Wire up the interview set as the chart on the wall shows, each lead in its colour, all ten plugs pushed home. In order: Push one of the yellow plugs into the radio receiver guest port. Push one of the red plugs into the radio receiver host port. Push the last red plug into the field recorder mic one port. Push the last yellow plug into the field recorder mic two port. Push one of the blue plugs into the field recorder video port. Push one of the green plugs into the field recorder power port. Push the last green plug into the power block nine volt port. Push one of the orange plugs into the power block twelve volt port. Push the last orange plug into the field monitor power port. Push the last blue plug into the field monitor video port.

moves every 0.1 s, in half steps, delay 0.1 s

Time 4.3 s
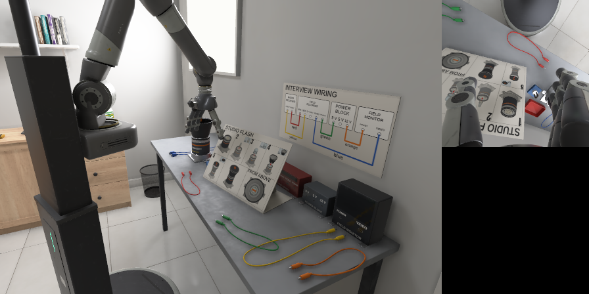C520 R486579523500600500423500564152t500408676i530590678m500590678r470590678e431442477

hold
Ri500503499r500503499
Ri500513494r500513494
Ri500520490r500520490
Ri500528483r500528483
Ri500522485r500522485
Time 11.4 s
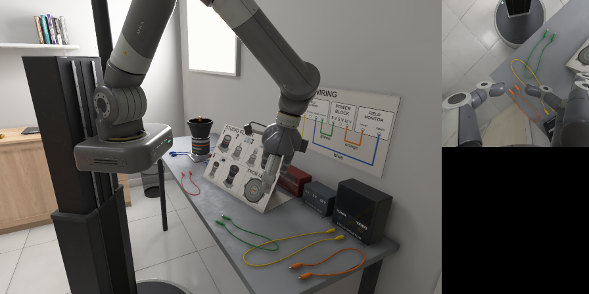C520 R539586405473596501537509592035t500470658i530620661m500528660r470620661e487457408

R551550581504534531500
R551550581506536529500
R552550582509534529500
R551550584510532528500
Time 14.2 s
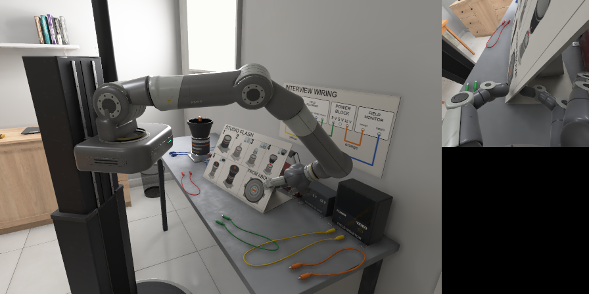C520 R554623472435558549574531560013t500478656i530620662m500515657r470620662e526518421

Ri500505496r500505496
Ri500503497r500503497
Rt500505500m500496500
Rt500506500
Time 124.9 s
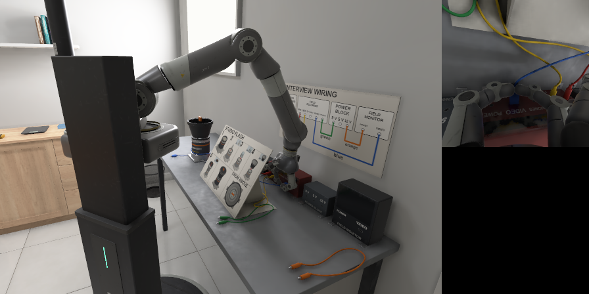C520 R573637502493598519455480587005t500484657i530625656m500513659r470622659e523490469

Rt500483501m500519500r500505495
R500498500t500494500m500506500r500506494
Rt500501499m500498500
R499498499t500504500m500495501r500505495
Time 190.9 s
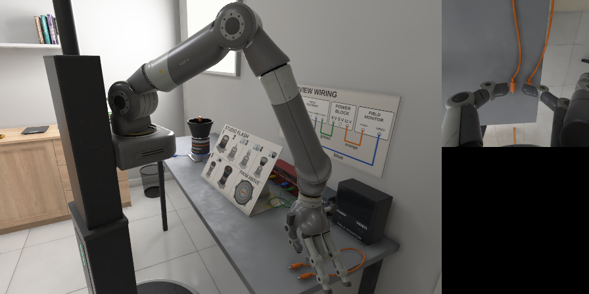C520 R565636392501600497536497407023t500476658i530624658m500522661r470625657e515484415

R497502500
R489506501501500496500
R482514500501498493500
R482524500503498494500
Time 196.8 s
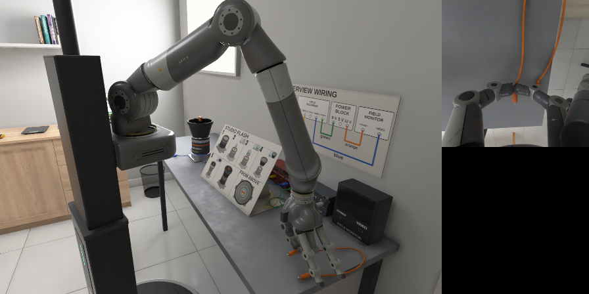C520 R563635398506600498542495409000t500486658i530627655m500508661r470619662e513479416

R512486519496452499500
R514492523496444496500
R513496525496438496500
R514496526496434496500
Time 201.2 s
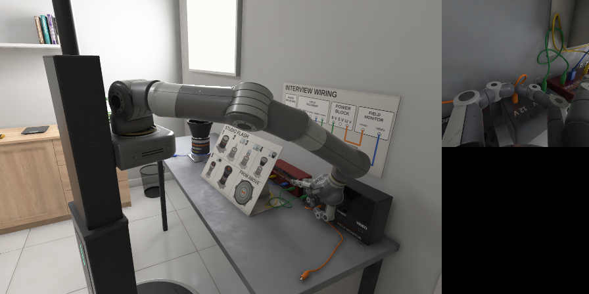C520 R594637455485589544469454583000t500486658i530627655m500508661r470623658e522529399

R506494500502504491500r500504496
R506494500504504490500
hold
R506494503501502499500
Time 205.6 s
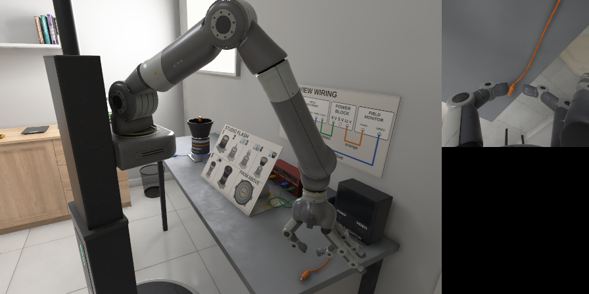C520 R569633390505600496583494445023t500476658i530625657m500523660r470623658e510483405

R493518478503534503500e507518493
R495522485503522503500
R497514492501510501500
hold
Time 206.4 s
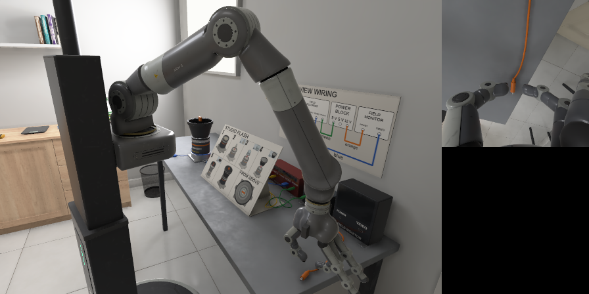C520 R568637386502600497571497429023t500476658i530625657m500523660r470623658e512487403

R499530501500506500500
R500532500
R499528499
R500520500
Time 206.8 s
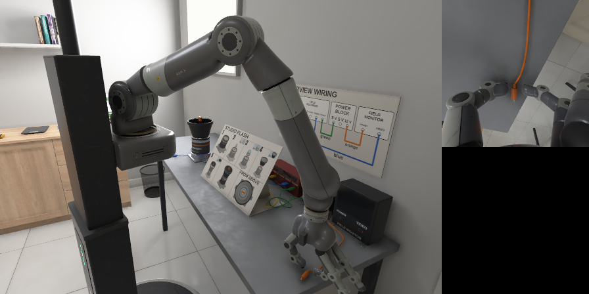C520 R568644386502600498569497427023t500476658i530625657m500523660r470623658e514492403

hold
R500502500
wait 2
Rt500502500m500496500r500501499
Rt500503500m500495500
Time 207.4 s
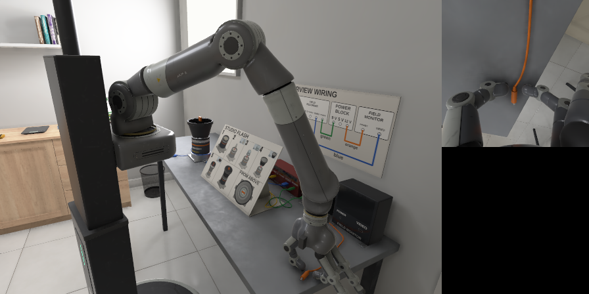C520 R568645386502600498569497427022t500476658i530625657m500522660r470623658e515493403

Rt500503500
Rt500504500m500495500r500502498
Rm500495500
Rt500504500m500495500
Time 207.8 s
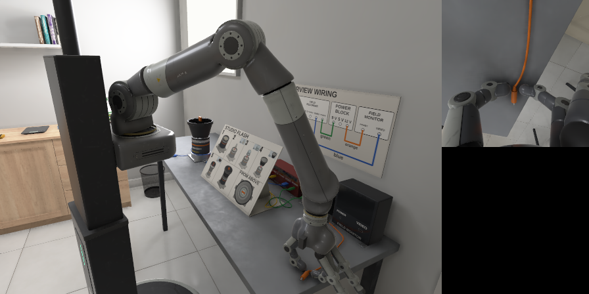C520 R568645386502600497569497427013t500480658i530625657m500516660r470622659e515493403

Rt500504500m500495500
Rt500504500m500495500
Rt500504500m500495500
Rt500504500m500495500
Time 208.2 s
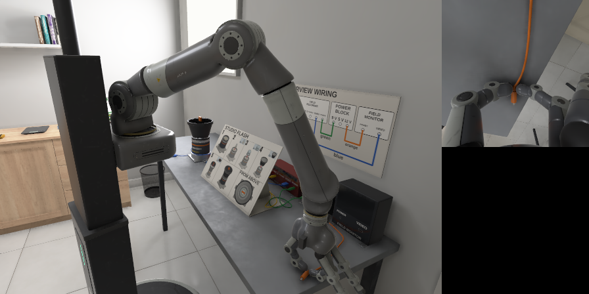C520 R568645386502600497569497427003t500484658i530625657m500510660r470622659e515493403

Rt500499500m500499500
Rt500503498i500498501m500494497r500501499
Ri500497502r500499500
Rt500504498i500497502
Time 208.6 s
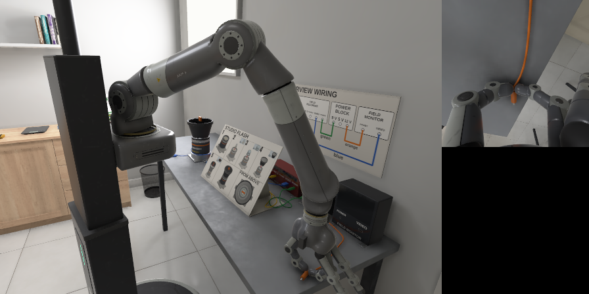C520 R568645386502600497569497427001t500484658i530622659m500508660r470620661e515493403

Ri500496504r500500499
R500492500
R500486500i500496503
R500478500i500500499r500505496
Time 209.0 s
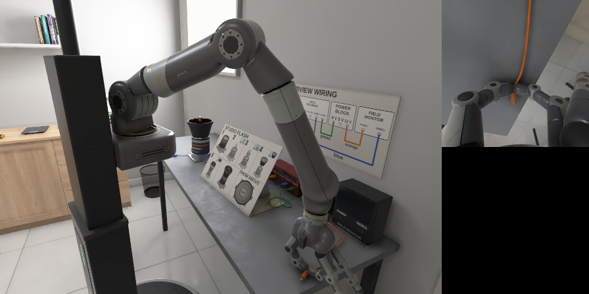C520 R568644386502600497569496428000t500485658i530618663m500508660r470615665e514492403

R499474501
R500472500i500499500
R500476500
R499482501
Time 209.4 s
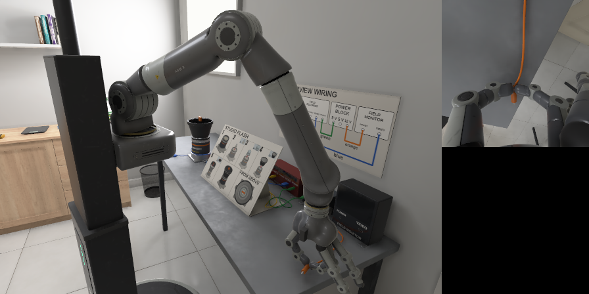C520 R568638386502600497569496428000t500485658i530617662m500508660r470618662e512487404

R500488500
hold
hold
hold
Ri500506495r500506495
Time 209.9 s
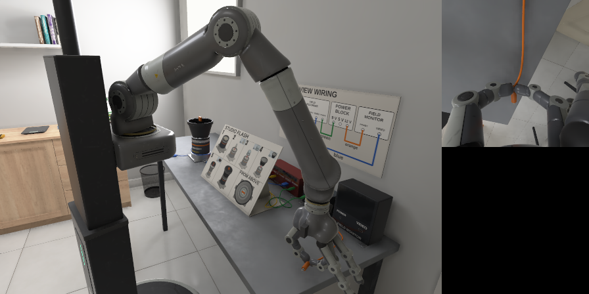C520 R568637386502600497569497427000t500485658i530617663m500508660r470619662e512486404

hold
Rr500506495
Ri500503498r500505495
hold
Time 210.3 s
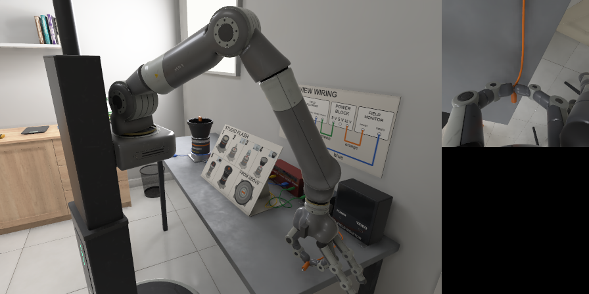C520 R568637386502600497569497427000t500485658i530623658m500508660r470624657e512486404

Ri500502499r500502498
hold
hold
hold
R502482504499494499500
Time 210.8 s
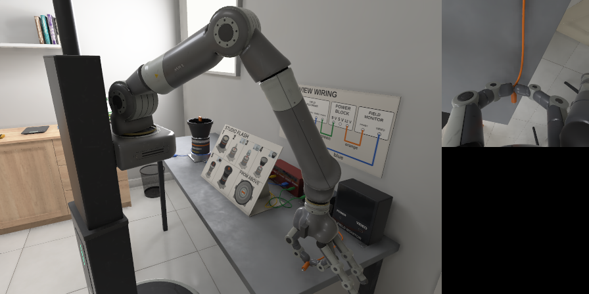C520 R568637386502600497569497427000t500485658i530625657m500508660r470626655e512486404

R505468510499484499500
R510470519497468497500
R514480526496454496500
R519488533494442495500
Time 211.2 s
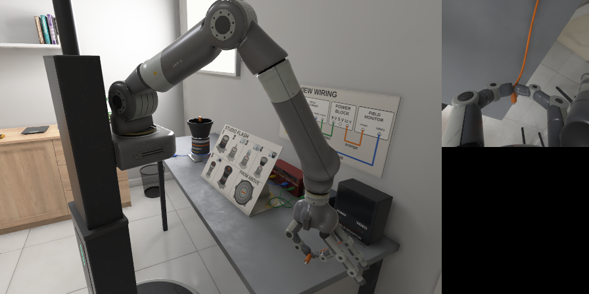C520 R570631390506600496584493446000t500485658i530625657m500508660r470626655e510482406

R520494534494436492500
R519500536495436490500
R519502533497436492500
R519502536500436492500e487508467
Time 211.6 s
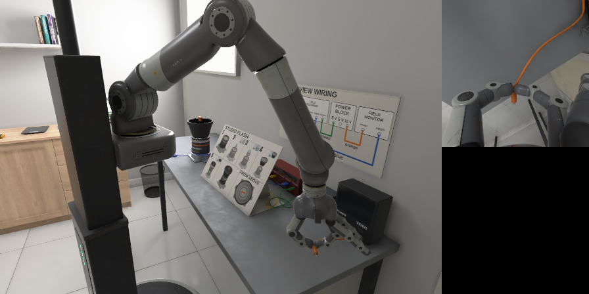C520 R575630398514599497599486493000t500485658i530625657m500508660r470626655e509481405

R519502536501436490500e484514456
R519504533502436489500
R520504534504436490500
R520504534504436490500
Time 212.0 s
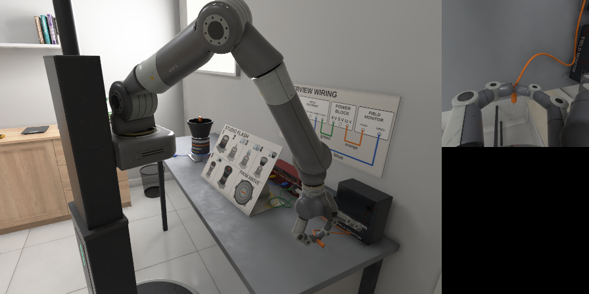C520 R579631406520598507588479542000t500485658i530625657m500508660r470626655e505485395

R520502534505436491500
R517502534507436493500
R519504533510436492500
R520504534510436492500
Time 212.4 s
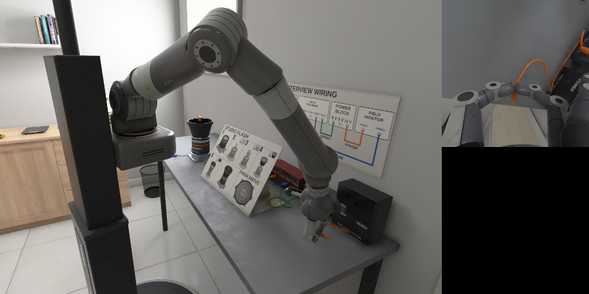C520 R584632414519596521556472578000t500485658i530625657m500508660r470626655e502496382

R520504534510436492500
R519504536510436495500
R522506536510436498500
R526508537511436499500
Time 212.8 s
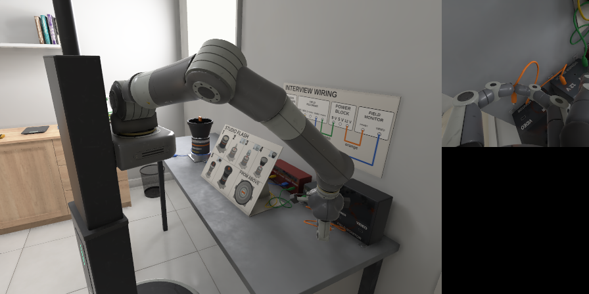C520 R588632422508593535511464593000t500485658i530625657m500508660r470626655e504512377

R530510541511436499500
R539512543508442500500
R545516543507452501500
R543516536506468500500
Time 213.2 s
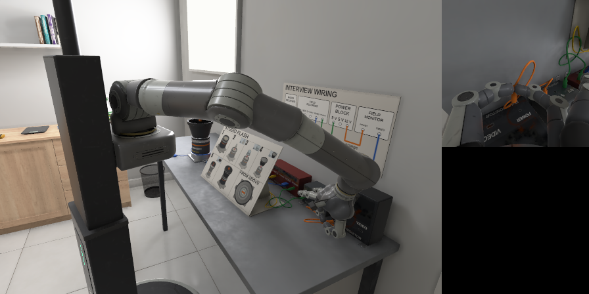C520 R596635431491590542471457585000t500485658i530625657m500508660r470626655e516527389

R535514524503486500500
R520506510500496500500
R506502503
hold
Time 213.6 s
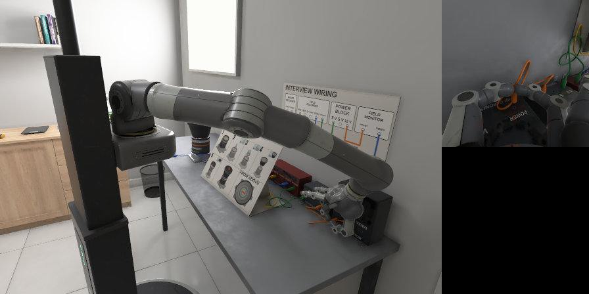C520 R601637435487590543465456583000t500485658i530625657m500508660r470626655e520533397

R499500499499500499500
hold
R501500501
R504500504501500499500
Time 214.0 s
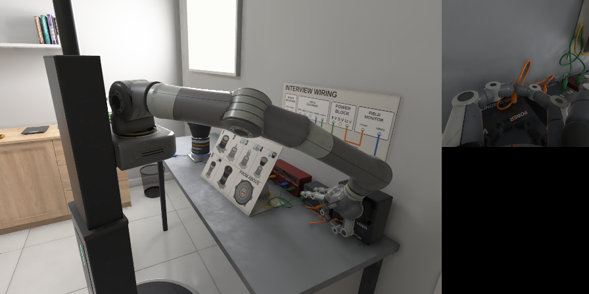C520 R601637435488590542465457583000t500485658i530625657m500508660r470626655e520532397

R507502507
R509500505
R507500504
R507500504
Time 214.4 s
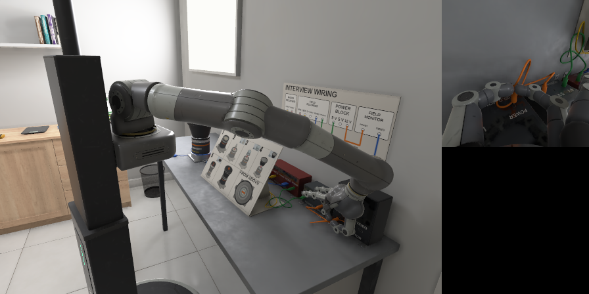C520 R602637436488590543464456582000t500485658i530625657m500508660r470626655e521533398

R507500504
R507500504499498499500
R507500504
R506498503
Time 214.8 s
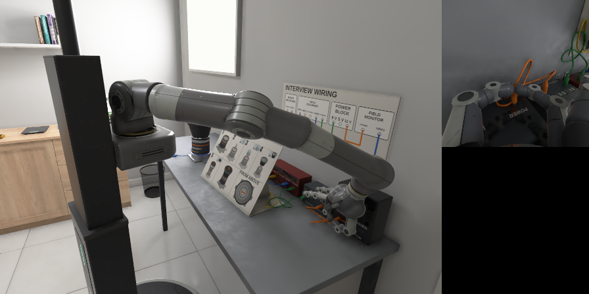C520 R604638436488590542463457582000t500485658i530625657m500508660r470626655e522534400

Ri500502498
hold
hold
R504496501503504494500
R506492500505506488500e481494461
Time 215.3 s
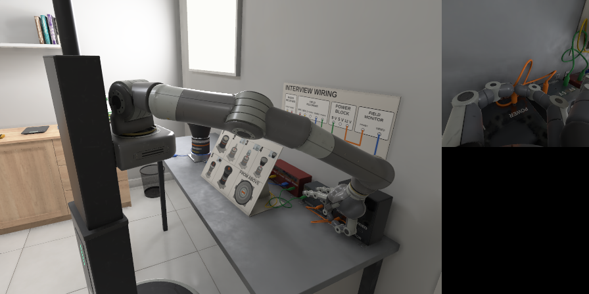C520 R604638436489590542464457583000t500485658i530626655m500508660r470626655e521534399

R504488498506506487500
R506490500505506488500
R504492501504504493500
hold
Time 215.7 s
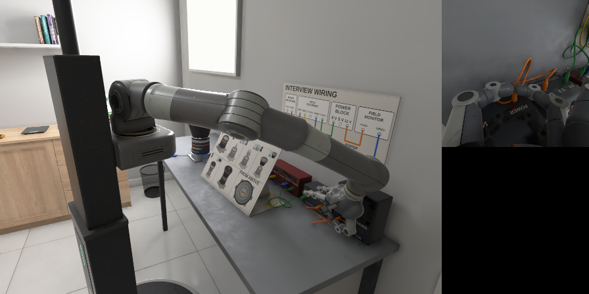C520 R604637436498589546464457583000t500484658i530627655m500508660r470626655e517532391

R507494504
R512496505
R515496508
R515496511
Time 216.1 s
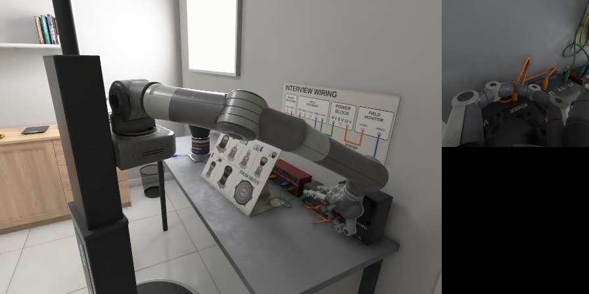C520 R604636436498589546464456583000t500484658i530627655m500508660r470626655e517533392

R518496510
R519496509
R522496509
R523496510
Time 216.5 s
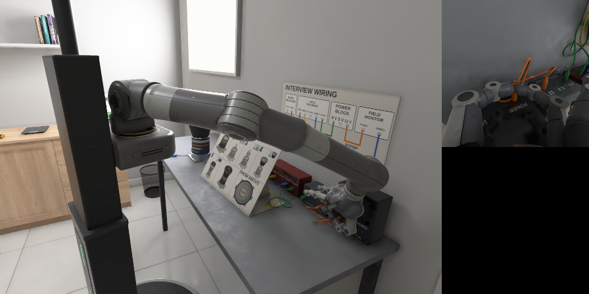C520 R605636436498589546464456582000t500485658i530627655m500508660r470626655e518534393

R523496510
hold
hold
hold
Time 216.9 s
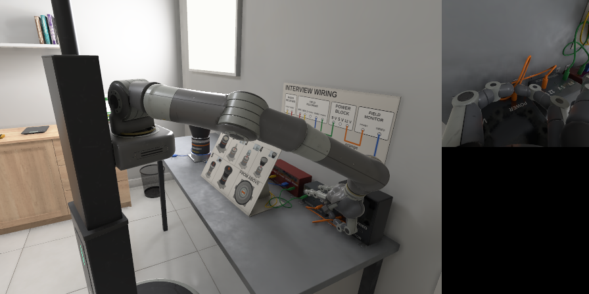C520 R605637437498589546464456582001t500485658i530627655m500509659r470626655e518534393

R513494504t500498500i500498502m500507501r500498502
R506494500t500488501m500518501
R503494500t500483501m500523500
Rt500488501m500522501
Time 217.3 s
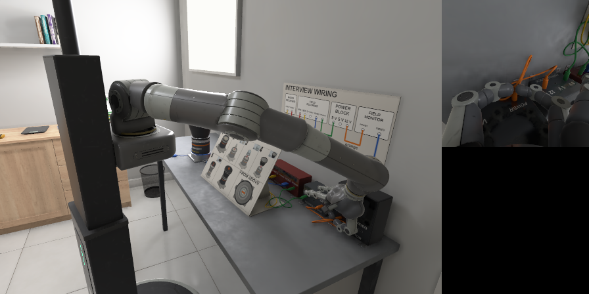C520 R606636437499589547464456582015t500480658i530625656m500518659r470625657e518533392

R500500500t500495499m500506500
R498500496t500500499m500497500
R491488489500502500500
R481470483500506500500
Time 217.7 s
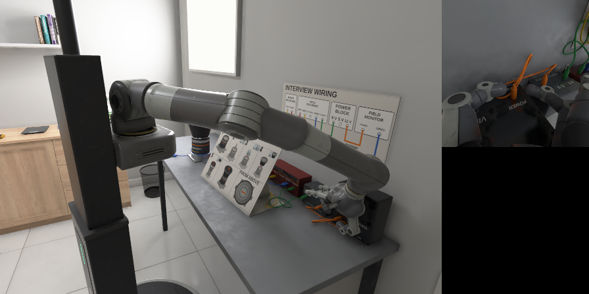C520 R605636436499589546464456582033t500472658i530625657m500528660r470625657e517531391

R471448482499512499500
R462430485497518500500
R456418498497526500500
R449412508497534500500e438400458
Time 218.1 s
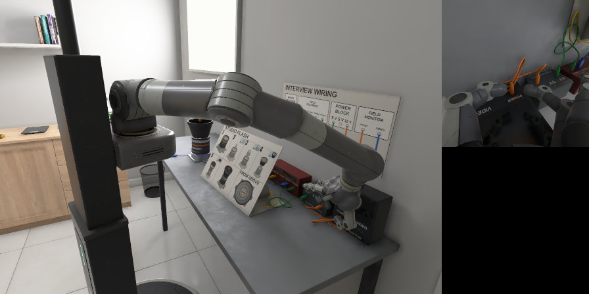C520 R599623433505589545474458587031t500472658i530625657m500526660r470624657e507514381

R444410517499540501500
R442410523499542501500
R441416533496542502500
R438424539497542503500
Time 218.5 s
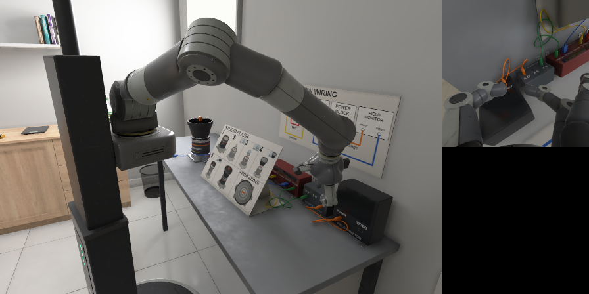C520 R587603437519590538502461592031t500472658i530625657m500526660r470624657e493487379

R437434543497540503500
R437440546497538503500
R436446550497536503500e453402573
R432452555497536503500e452410583
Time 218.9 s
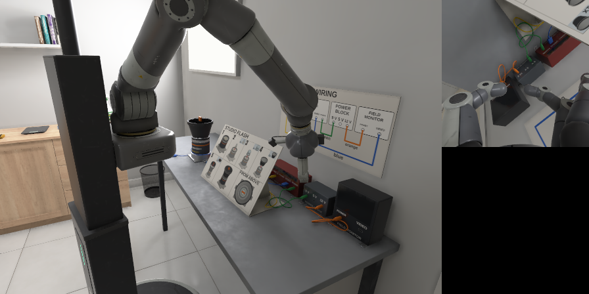C520 R573588446528592528531463588031t500472658i530625657m500526660r470624657e482462394

R428458556499534504500e451414599
R424464561497534506500e448420609
R419470567496532504500
R416478570497530503500
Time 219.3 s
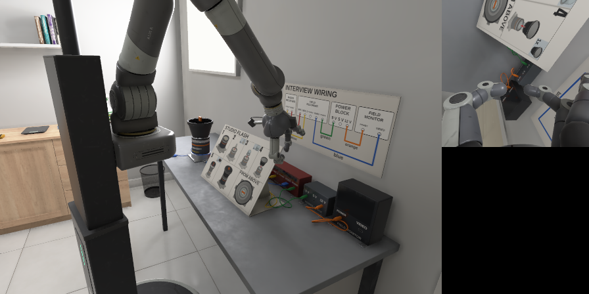C520 R557579459532593518555466576031t500472658i530625657m500526660r470624657e470443419

R413486573499528504500
R410494573497526506500
R412498574499524504500
R412504574499522504500
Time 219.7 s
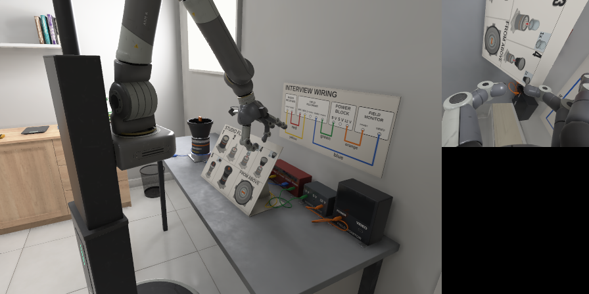C520 R537577475533594509571469563031t500472658i530625657m500526660r470624657e455436442

R410510573499520504500
R412514574499520504500
R413516575500520506500
R415520577500518506500
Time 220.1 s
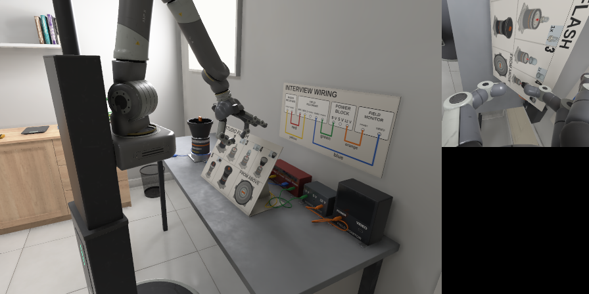C520 R517579492532595503581471551031t500472658i530625657m500526660r470624657e450435450

R413524575500516506500e543510518
R416524575500516506500e558514525
R418526577500518506500e564520539
R415528577500518503500e567526555
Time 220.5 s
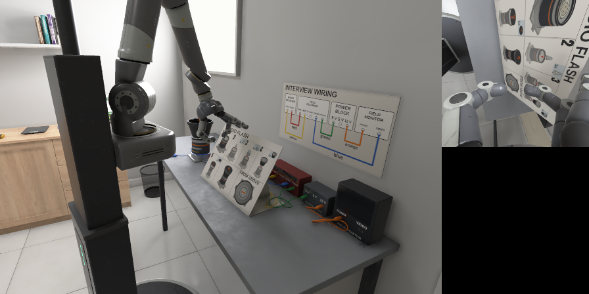C520 R498583508529596498588474540031t500472658i530625657m500526660r470624657e461438456

R416530575500516503500e562532566
R419532575500516506500
R420534576500516506500
R419534578502516504500
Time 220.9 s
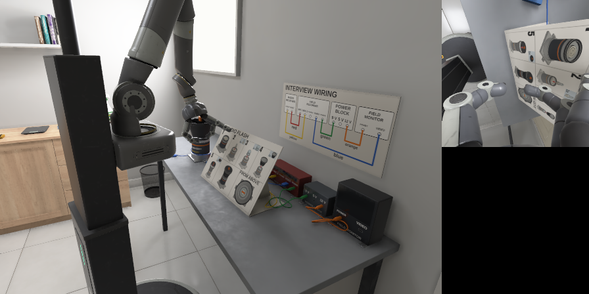C520 R479590525526596494593476528031t500472658i530625657m500526660r470624657e473446474

R419534578502518504500
R422536578502518504500e516556590
R425538578502518504500e509560589
R426538579502520504500e496560588
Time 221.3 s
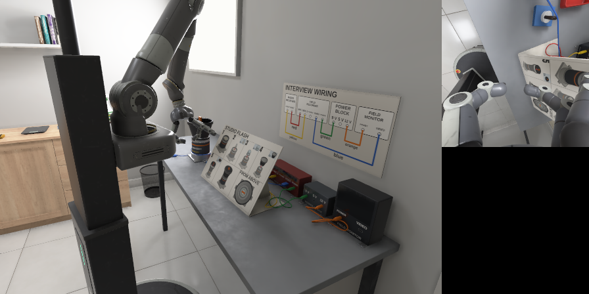C520 R461598543523597490597478514031t500472658i530625657m500526660r470624657e476459495

R426538582502522504500e487562586
R429542582502526504500e484566580
R432544584503528506500e478568575
R438544587504530504500e475568569
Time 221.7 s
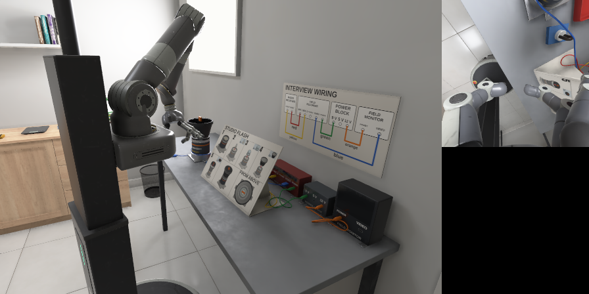C520 R445608561518597486598481495031t500472658i530625657m500526660r470624657e472474514

R441544589504534504500e474572565
R448546591506542505500e473576559
R455546594506548505500e474578552
R465546598507554507500
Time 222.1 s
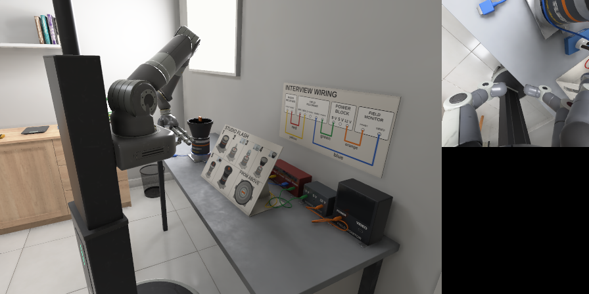C520 R432618581510598484593484465031t500472658i530625657m500526660r470624657e465492528

R475548596507560507500
R489548590509562505500
R500544584510562504500
R509538573509558502500
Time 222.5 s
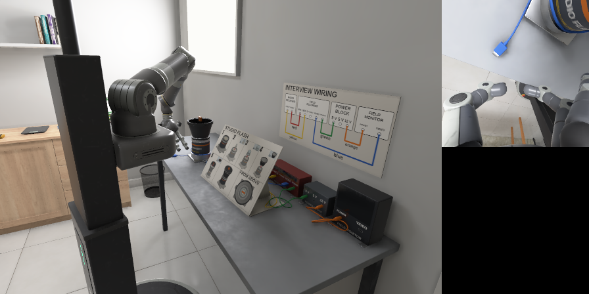C520 R427629602500599485567489427031t500472658i530625657m500526660r470624657e459509536

R514532559509552502500e498552511
R516528544507542501500e504540504
R519524530507530501500
R511516518506516500500
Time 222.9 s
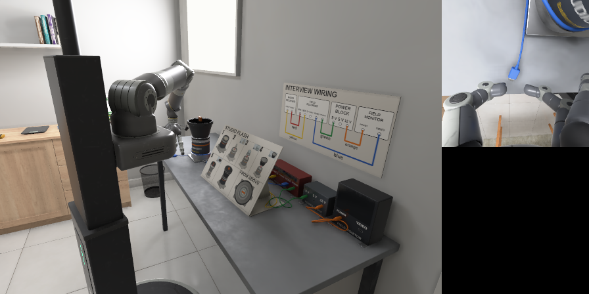C520 R429636614494599490537493407031t500472658i530625657m500526660r470624657e458520538

R506506505503506500500
hold
hold
hold
